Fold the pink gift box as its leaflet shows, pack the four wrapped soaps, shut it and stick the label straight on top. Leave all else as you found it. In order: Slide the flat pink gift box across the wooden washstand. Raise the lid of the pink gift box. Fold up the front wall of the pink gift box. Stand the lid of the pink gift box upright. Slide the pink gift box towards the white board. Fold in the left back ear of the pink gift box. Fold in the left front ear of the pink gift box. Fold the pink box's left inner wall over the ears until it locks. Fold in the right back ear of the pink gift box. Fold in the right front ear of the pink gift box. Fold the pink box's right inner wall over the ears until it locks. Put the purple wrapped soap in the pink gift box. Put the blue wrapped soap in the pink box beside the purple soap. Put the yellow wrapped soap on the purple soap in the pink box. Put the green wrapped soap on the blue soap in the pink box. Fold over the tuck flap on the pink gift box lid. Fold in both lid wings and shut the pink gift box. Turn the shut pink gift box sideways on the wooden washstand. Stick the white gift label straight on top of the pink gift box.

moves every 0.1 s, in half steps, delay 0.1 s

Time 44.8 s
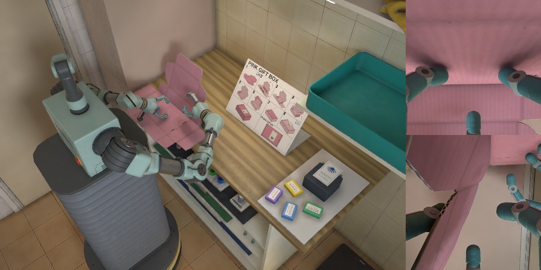C549 R470820583449522583420452464059t500463647i533519646m467519646e477810468 L433840594555570546418534546063t500540646i533480647m465480647e336809593

R472502475526484462500 L497516494505502488500i506503500
R468502473526484462500t500503499 L497516494505502488500t500506502i507503501
R453504461526484462500e485524464 L496516496503502490500
R438504450526486462500t500502500 L498514496501502492500
R431510445519490470500 L498516496499502494500
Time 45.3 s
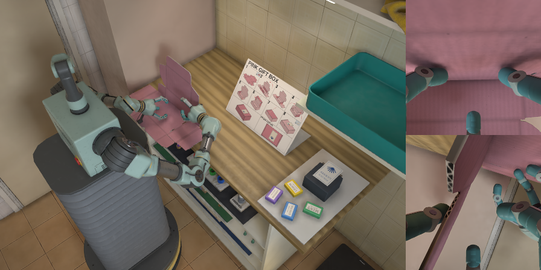C549 R464821578446521581416483448059t500463646i533519646m467519646e473814464 L433840594560563550421537548063t500539647i534479647m465480647e333810591

R434512450512494481500t500502500 Lt500507501i508503500
R455510466507496491500 Li508503500
Lt500507501
R492500495t500502499
Lt500507502
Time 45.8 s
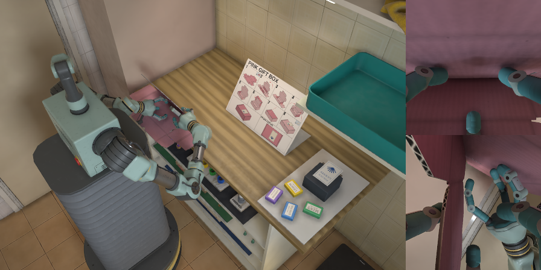C549 R453823569445520581417500444059t500462647i533519646m467519646e469820453 L433840594561561551422538549063t500540646i534480646m465480647e332810591

Lt500508502i508503501
R502498502498500502500
R519492516498500504500 L500516498494500501500i509503501
R539486532493502509500 L502516500491500505500
R558484546488504519500t500502500 L502516500487500511500
R567488551481508526500 L504516502485500515500i509502500
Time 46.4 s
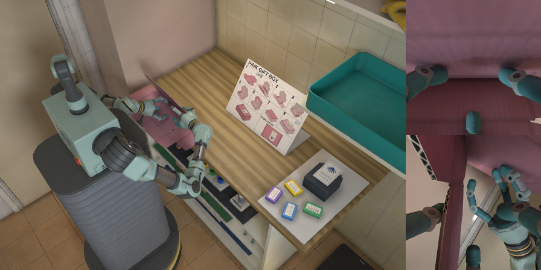C549 R456822571444520581418498443059t500463646i533519646m467519646e470819456 L433840594561562550421538548064t500540647i534480647m465480647e332810591

R558492544477512534500 L504516502484500517500
R545492534474514536500 L504516502484500517500t500509501
R530494523474516538500t500500501 L504518502484502517500
R526494519474516536500 L504518502484502517500t500509502i509502501
R525496516474516536500 L504518502484502517500t500509502
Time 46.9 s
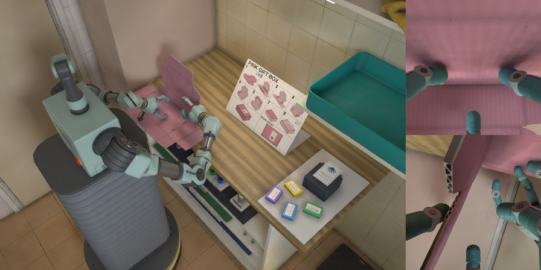C549 R467820580446521581417470452059t500463647i533519646m467519646e475812465 L433841595553572544417533545064t500540646i535480646m465480647e338809593

R526496519474516536500 L504518500484500517500
R527500517476516538500t500500499 L504518500484500517500
R527502517476516538500 L502518500484502517500t500509502i510502502
R531504515478516538500 L502518500485502515500t500509502
R535506513480514538500 L502518500485502515500i510501502
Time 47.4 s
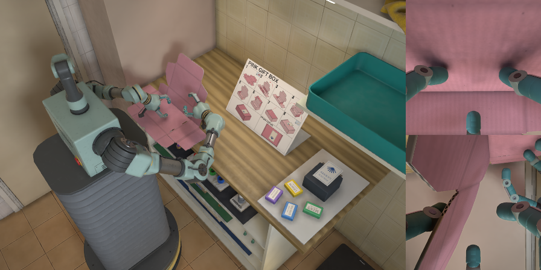C549 R473820584449522583425441470059t500462647i533519646m467519646e478809468 L434841595544582537413527542064t500540646i535481646m465480647e344807596

R537510510480514538500 L502518500487500513500
R542510502482514536500 L502516500489500513500
R555502469487510527500e522484482 L502500502489500513500
R565490432493506515500 L506484505487502515500i510499501
R555480403493506507500 L511480509482502520500t500507501
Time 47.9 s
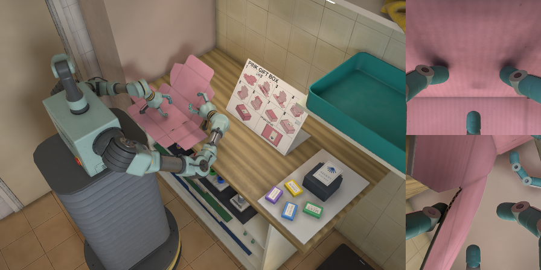C549 R481822585452521585442420487059t500462646i533519646m467519646e480806470 L435841596535589529411522539064t500541647i535482647m465480647e349804599

R524478394489506507500 L519484512477500526500t500501500
R471482405479510510500 L521496512479500528500t500494499i496499500
R423486418470514515500 L517506512482500522500t500493499i492499499
R393494440466516519500e527472408 L509516507
R386502453466518521500 L502518504495500506500i495500499
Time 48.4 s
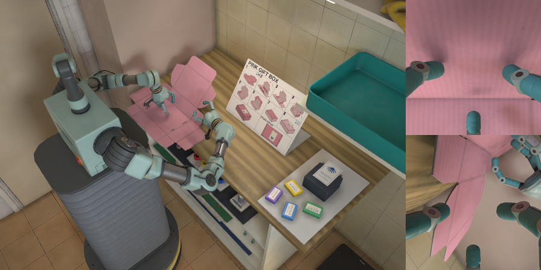C549 R484820566456528585447415500059t500462646i533519646m467519646e487804448 L438840598519597516408512537069t500543647i540480647m465480647e360797603

R381512463466516523500 L500520500
R375520466464518523500 L500520500
R370524468462518522500e490512499
R372526470462518522500e473534511 Lt500499500
R374528472460520524500e460550522 L498516500i499500501
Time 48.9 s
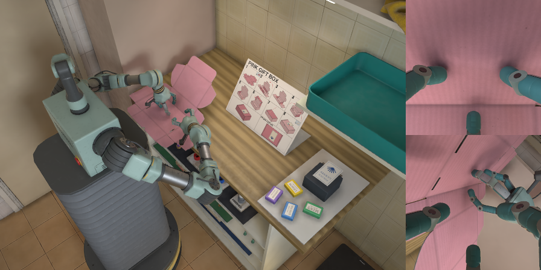C549 R459823556462544581462412530059t500462646i533519646m467519646e491800438 L439843599516598514408510537065t500541647i536480646m465480647e361798602

R374528472460520524500e457554532
R374528470460520522500
R376526470462520522500
R392522474466518519500
R410518479472514517500 Li499500502
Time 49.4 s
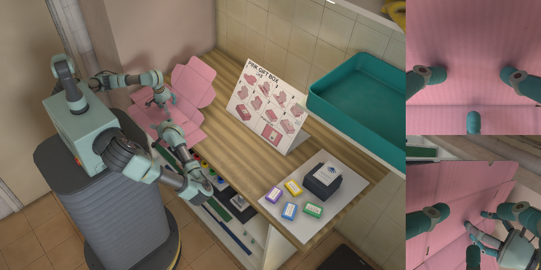C549 R432830549464560571482421558059t500462646i533519646m467519646e481811445 L439843599516598513408510537065t500541646i536480646m465480647e362798602

R445512487483508510500 Lt500498501
R473506493491504505500
hold
Lt500498500
hold
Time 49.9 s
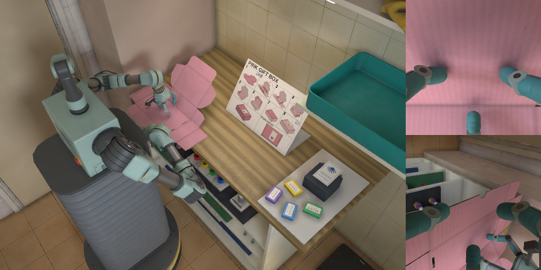C549 R420833546464566566492428569059t500462646i533519646m467519646e475816450 L439842599516598513408510537065t500541647i535480647m465480647e362798602

hold
Li498500501
R502500502
Lt500497500
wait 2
R498518504498506500500
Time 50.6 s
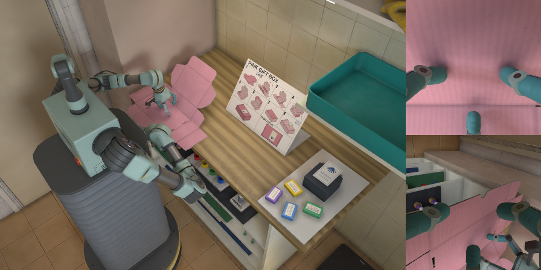C549 R421833546464567566491428569059t500462646i533519646m467519646e475816450 L439843599516598513408510537065t500541647i535480646m465480647e362798602

R497538508496514500500
R497562514494522499500
R500568522494528497500
R514556540496530498500
R529532553498528498500 Lt500496500
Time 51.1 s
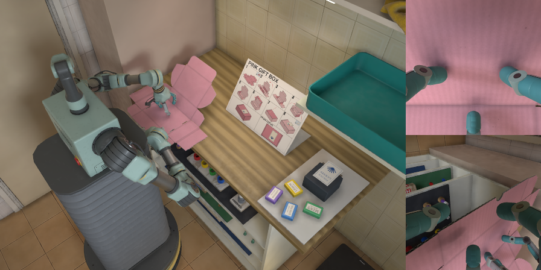C549 R421843549473569567500430571059t500462646i533519646m467519646e468821449 L439843599516598513408510537065t500541647i535480646m465480647e362798602

R528490547500514498500
R515456528502498498500
R505432511507478495500
R505424507509466493500 Li498501501
R513422515509462491500
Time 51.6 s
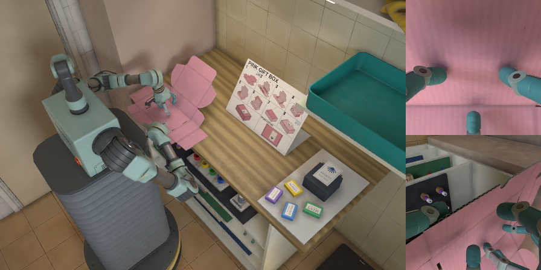C549 R424839556477568569500429570061t500460647i533519646m467519646e467821455 L439843599516598513408510537065t500540647i535478647m465480647e362798602

R524426524507464489500 Li499502501
R537436536506472484500t500504500 L498516498t500497500i499503501
R548450543504478482500
R554470549500482482500t500506499
R557492554498484482500t500508499e526456543 Lt500498500i500504501
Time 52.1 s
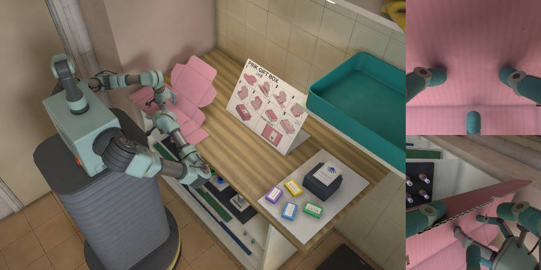C549 R431826562468568566478427564063t500457647i533519646m467519646e480808463 L439843599516598513408510537064t500540647i534478647m465480647e362798602

R557516552498486482500 Li501505501
R554534547500488484500t500509499 Li502506501
R545544536499492488500t500507499
R530540525501494492500t500504499 Li502507501
R511516507500498496500t500499500 Lt500499500i503507501
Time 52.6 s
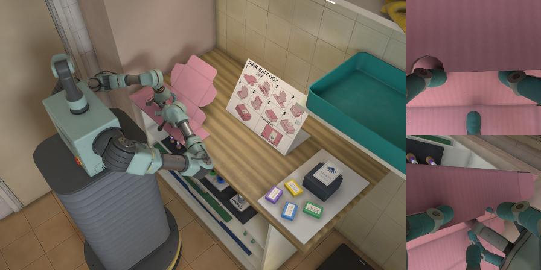C549 R441830571469572562465431563055t500469645i533519646m467519646e483802470 L439843599516598513408510537063t500539646i532477647m465480647e362798602

R493488493502502500500t500495502 Li505507501
R468466475501508506500t500491503 Lt500500501i507506501
R448460455503512512500t500490503
R432474437502516518500t500491502 Lt500501501i508505501
R428488431504518522500t500502501i497498500m503498500 L494512495i508505501
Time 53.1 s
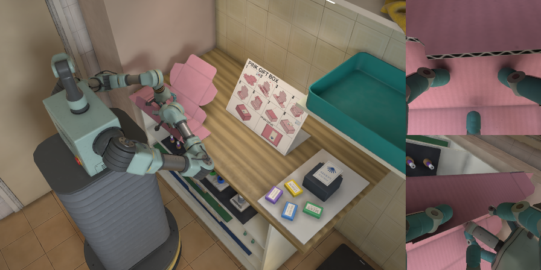C549 R436826567469570564470429564058t500464647i533519646m467519646e484802469 L439843599516598513408510537061t500539646i532481647m465480647e362798602

R442466430513510513500t500512500i490494500m510494500 L489496493i509504501
R466434436522502500500i490494500m510494500e497518449 L479480488502500498500t500502501
R520426458529494489500t500504499i495498499m504498499e518494441 L466480477502500496500i509502501
R570450481532492485500t500511496i487493495m513492495e529484428 L461488468505500492500t500501500i504499500
R612478501532492485500t500503499i497499499m503499499e536474417 L466504473i497496499
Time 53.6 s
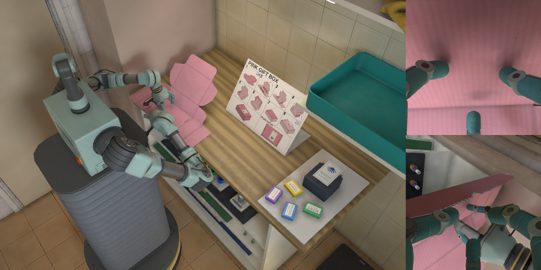C549 R430817556469560573475420555038t500473647i523514646m476514646e482808459 L436840597517598514408511537066t500541647i540485647m465480647e359797603

R630494510532492485500t500510497i490494496m511494496 L483514484t500500499i495496499
R637500515531492487500t500496501i504502502m496502502 L496516496
R639502515532494485500t500496502i504502503m496502503 L500518498i498498500
R639502515532494485500
R637502519532494485500e525464472 Li499498501
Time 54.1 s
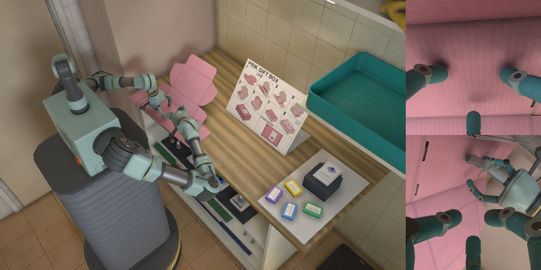C549 R457815559470546584464413534031t500476646i520512646m480512646e489801443 L433842594519597515408512537065t500541646i536481646m465480647e355799603

R630512528530494485500e506490497 Li499498501
R623524538530494485500e480528522 Lt500500501i499498501
R612542549530494485500e459556552
R605552556530494485500e446566579 Li498498501
R591554555527494487500
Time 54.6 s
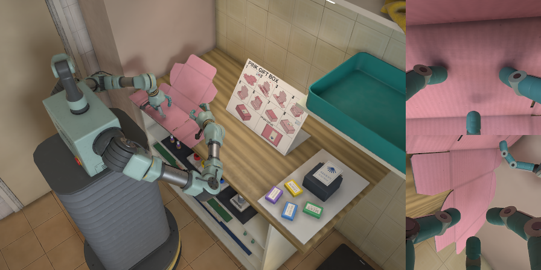C549 R484820567469529590455412513034t500475647i522512647m479512647e489801443 L433842594519597515408512537065t500540646i536480646m465480647e355798603

R576546547523496488500
R547532531515498493500 Li498498502
R525516516
R508504505502500498500
Lt500500501i501500501
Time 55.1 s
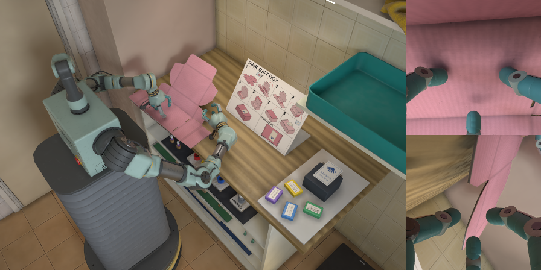C549 R497827575468519593450414500034t500475647i522512647m479512647e481809458 L433842594519597515408512537064t500540646i533479647m465480647e355798603

R498498498
R498498500
R494500516500496498500 Li503501501
R488500537500490496500
R474498564503486494500
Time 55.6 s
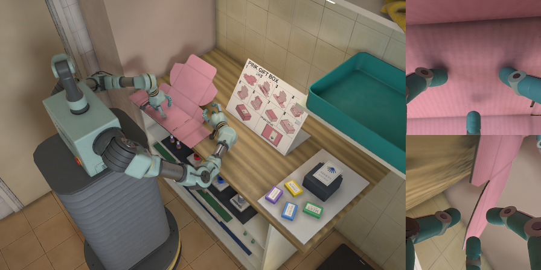C549 R497827576467519593449414499034t500475647i522512647m479512647e481809459 L433842594518597515408512537064t500540647i533479647m465480647e355798603

R458496580503486494500 Li504501501
R441496587502490496500
R432496584500494496500t500503500i498499500m502499500 Li505502501
R434492560503490488500t500504499i495497498m505497498 Lt500501501i505502500
R445486531508484477500t500502500i498499500m502499500
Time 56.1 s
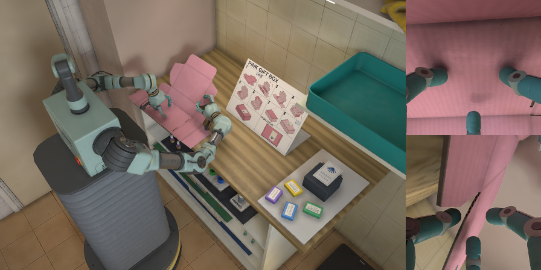C549 R486827592460519590446416494032t500477647i521512647m479512647e477806476 L433842594518597515408512537064t500540647i533479647m465480647e356798603

R459482504513480467500t500503499i496498499m504498499e501494508
R471484489515480465500t500510496i488493495m512493495 Li505502501
R477486484513482465500t500518492i479488488m521488488
R479486484513484467500t500517491i479488486m521488486 Li505503501
R481488484515484467500t500511494i489493492m511493492 Li506502501
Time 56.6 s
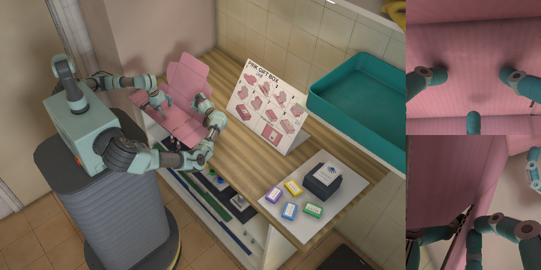C549 R478824593453520586431431478003t500487643i506503640m494505641e476806479 L433842594518597516408511536064t500540647i534479646m465480647e356798603

R483492484517484469500t500511494i491495494m510493493
R485494485517484471500t500513494i488494493m512491492 Lt500501500i506502501
R487494485517486473500t500514493m513491491 Li506502501
R487494485517486473500t500514492i487493491m514490490
R485496485517486471500t500515492i486492491m515490490
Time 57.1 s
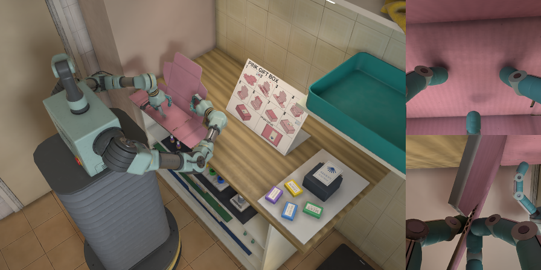C549 R475823590448520583421451462001t500488643i505503640m494505641e476807477 L433842594518597515408512536064t500541646i534480646m465480647e356798603

R486496483517484471500t500515492i486492490m516490489
R484496480519484470500t500516492m516490489
R484498480521482470500t500516491i485491489m517489488 Li507502501
R484498480523482468500t500516491
R482500478519484472500t500516491
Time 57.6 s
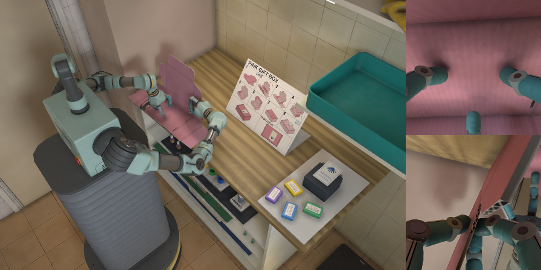C549 R472822586442520579419475447000t500489644i504503641m494505642e475808476 L433842594519597515408512536064t500541646i535480646m465480647e355799603

R482500478516488477500m518489487 Lt500500501
R488500483509492487500
Rt500516490i484490488
hold
Li507501501
